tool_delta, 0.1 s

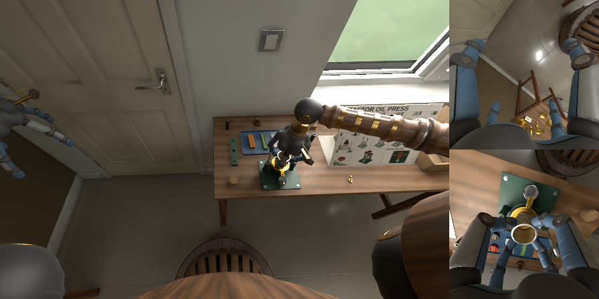R 257 727 424, -1 100 1, -89 -1 46, 50, tips 0 -34 178, 35 0 178, 0 35 178, -35 0 179. L -631 539 363, 0 100 0, 100 0 5, 195, tips 0 110 179, 110 0 179, 0 -110 179, -110 0 179. Base. Camera 855, 0 84 54, 100 0 0

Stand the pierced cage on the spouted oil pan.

R500500501500500500485t500512495i484500493m500483493r516500493 L500500500500500500500 B500500500
